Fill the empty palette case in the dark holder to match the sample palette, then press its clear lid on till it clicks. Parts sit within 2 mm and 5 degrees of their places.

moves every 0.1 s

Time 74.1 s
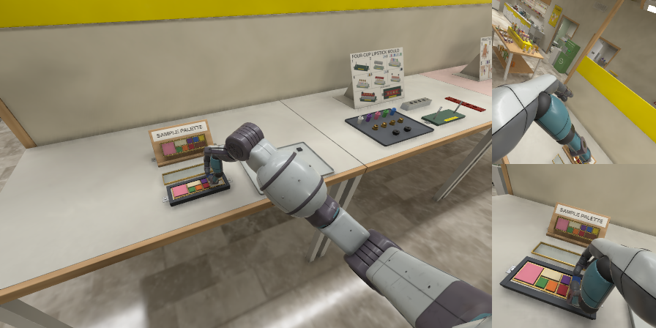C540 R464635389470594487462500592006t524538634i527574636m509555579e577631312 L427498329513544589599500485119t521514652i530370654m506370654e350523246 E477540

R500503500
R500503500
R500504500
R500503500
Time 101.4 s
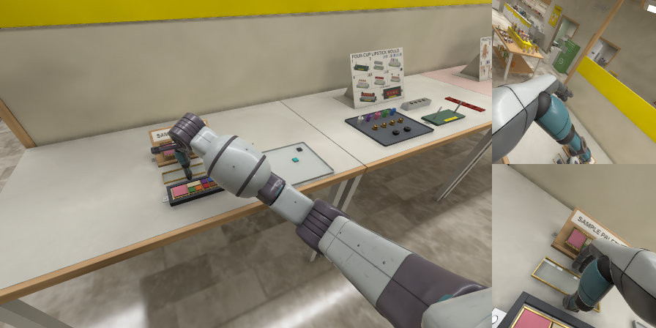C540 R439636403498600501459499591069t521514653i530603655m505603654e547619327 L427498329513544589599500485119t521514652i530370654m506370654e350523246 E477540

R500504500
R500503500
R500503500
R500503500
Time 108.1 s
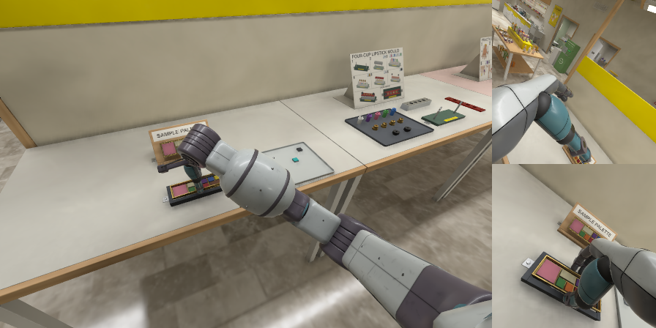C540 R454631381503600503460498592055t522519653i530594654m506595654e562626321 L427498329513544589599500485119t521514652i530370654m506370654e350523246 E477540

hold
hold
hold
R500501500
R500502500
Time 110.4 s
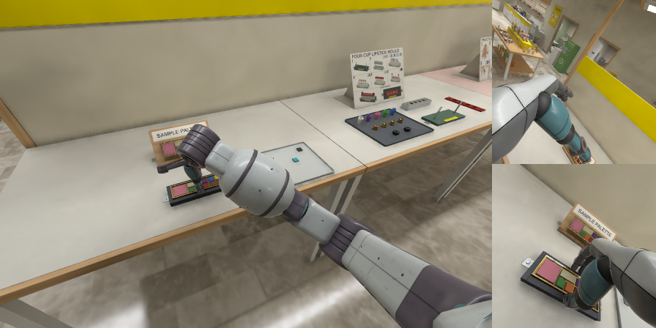C540 R454631381503600503460498592058t521518653i530596655m506596655e562626321 L427498329513544589599500485119t521514652i530370654m506370654e350524246 E477540

R499485503503499502500t500495500i500506500m500506500
R498484505506498504500i500506500
R497487508509497506500
R496492510512496508500t501499500
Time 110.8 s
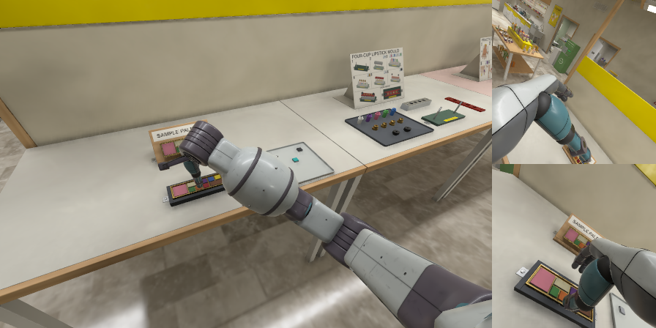C540 R453625384497599514457486589068t521514653i530602655m506602655e564625321 L427498329513544589599500485119t521514652i530370654m506370654e350524246 E477540

R496496511512495508500
R497497510511495508500
R498500508509497507500
R498502505507498505500
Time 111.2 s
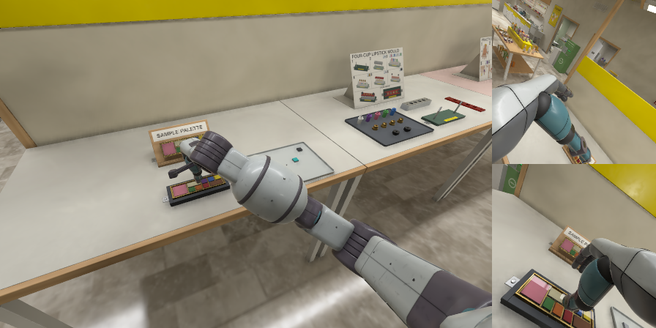C540 R451624389485595527455469584068t521513653i530602655m506602655e570628317 L427498329513544589599500485119t521514652i530370654m506370654e350524246 E477540

R498502503505498503500
R499502502
R500501501501500501500
hold
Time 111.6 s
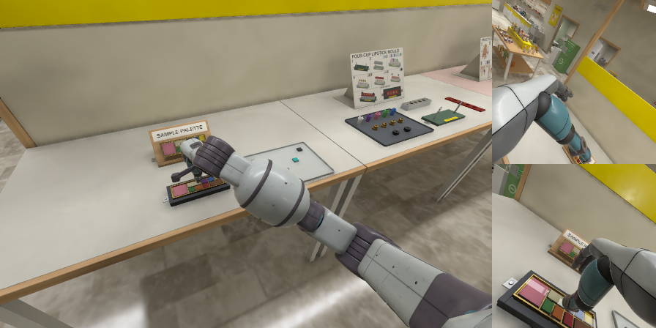C540 R451624389483594530455465582068t521513653i530602655m506602655e572629316 L427498329513544589599500485119t521514652i530370654m506370654e350523246 E477540

hold
R500501500
R499504500
R499505500
R499505500
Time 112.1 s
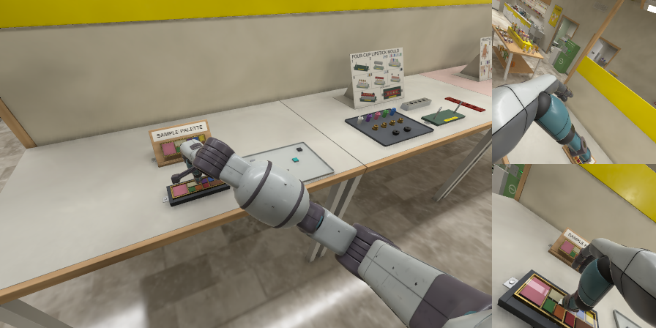C540 R450625389483594530455465582068t521513653i530602655m506602655e572629315 L427498329513544589599500485119t521514652i530370654m506370654e350523246 E477540

R500504501
R500504500
R500504500
R500505500
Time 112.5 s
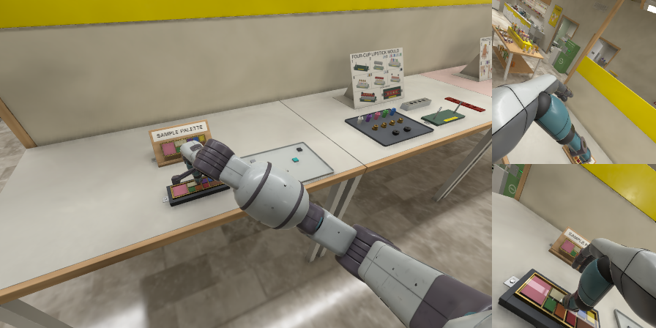C540 R450626390483594530455465582068t522514653i530602655m506602655e571630315 L427498329513544589599500485119t521514652i530370654m506370654e350524246 E477540

R500506501
R500508501t500499500
R500509501
R500510501
R499511502
R499512502t500497501
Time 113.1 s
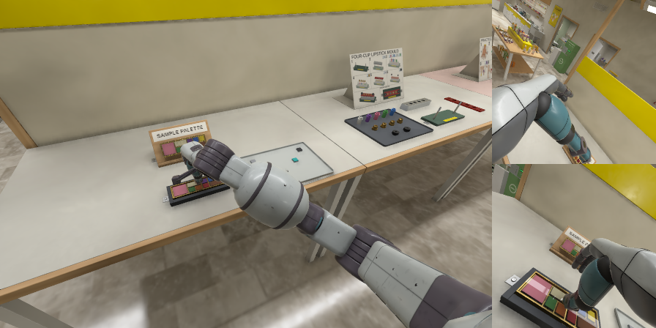C540 R450627390483594529454466582066t521516653i530602655m506602655e571630316 L427498329513544589599500485119t521514652i530370654m506370654e350524247 E477540

R500501502500500500500t500496501
hold
R499501502502500501500t499495500
Rt500499500
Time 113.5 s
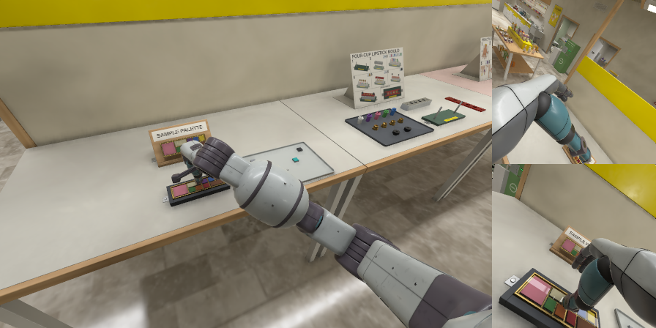C540 R450626389483594529454467583069t521513654i530602655m506602655e571629315 L427498329513544589599500485119t521514652i530370654m506370654e350523246 E477540

hold
hold
R500497501t500497500i500503500m500503500
R501490501t500492500i500506500m500507500
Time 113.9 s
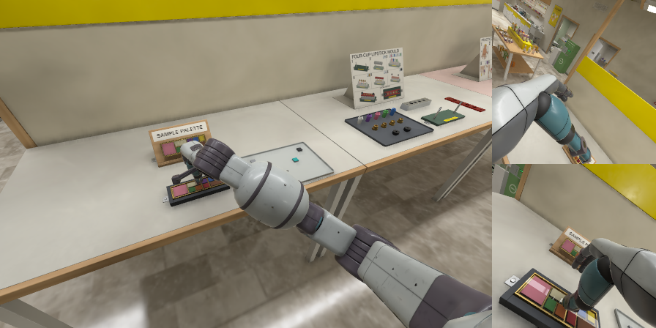C540 R450626390483594529454466582070t521513654i530603655m506603655e571630315 L427498329513544589599500485119t521514652i530370654m506370654e350523246 E477540

R506481503501500501500t500490500i499509500m500509500
R513476506502500501500t500490500i499510500m500510500
R526474511503500502500t500491500i500510500m500510500
R538476515504500503500e536487502
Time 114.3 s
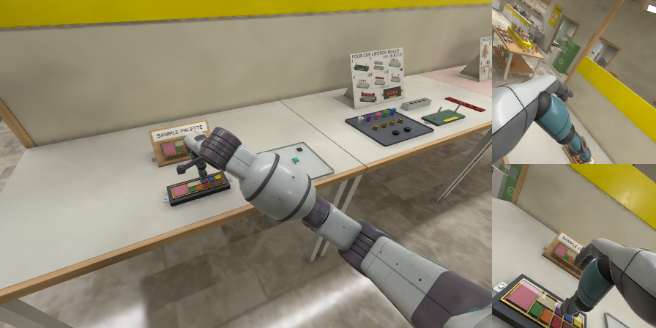C540 R456617392482593532455463581094t521500654i530615655m506615655e576627317 L427498329513544589599500485119t521514652i530370654m506370654e351523246 E477540

R545479518505500503500
R546480519505500504500
R544481518505500504500
R539480516505500503500
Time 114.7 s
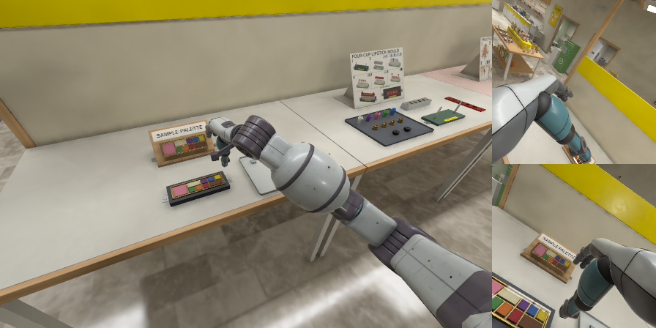C540 R474608400477589539457455578100t521497654i530618655m506618655e593622315 L427498329513544589599500485119t521514652i530370654m506370654e350524246 E477540

R530482512504500502500
R522484509503500502500
R512488506
R505491503501500501500
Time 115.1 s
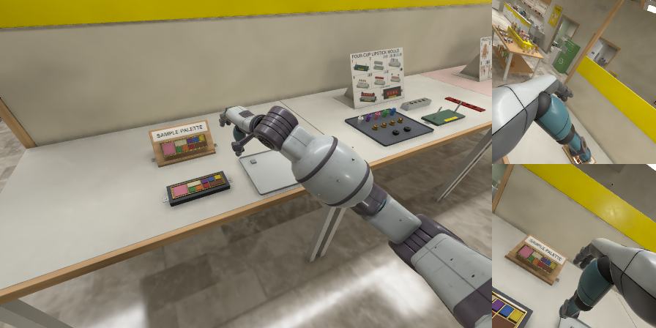C540 R484601405474587543458450576100t521497654i530618655m506618655e602618314 L427498329513544589599500485119t521514652i530370654m506370654e350524246 E477540

hold
R500499500
hold
hold
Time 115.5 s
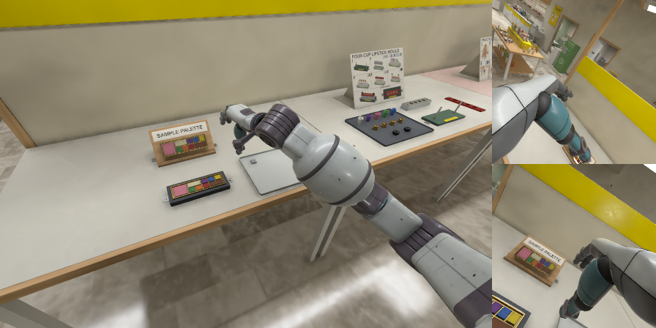C540 R484600405474586543459449576100t521497654i530618655m506618655e602617314 L427498329513544589599500485119t521514652i530370654m506370654e350523246 E477540

hold
hold
hold
hold
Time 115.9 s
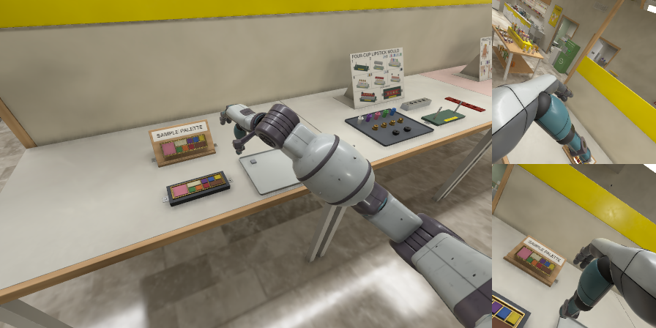C540 R484600405474586543459449576100t521497654i530618655m506618655e602617314 L427498329513544589599500485119t521514652i530370654m506370654e350523246 E477540

hold
hold
hold
hold
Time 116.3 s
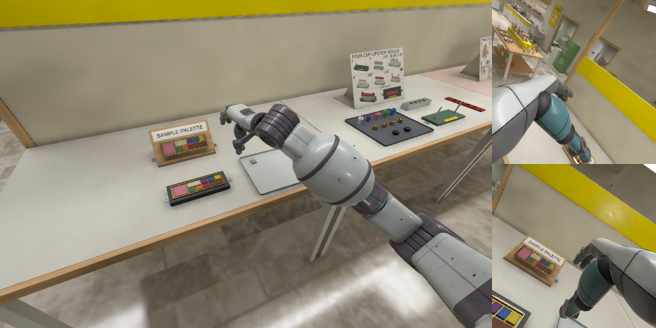C540 R484600405474586543459449576100t521497654i530618655m506618655e602617314 L427498329513544589599500485119t521514652i530370654m506370654e350523246 E477540

done
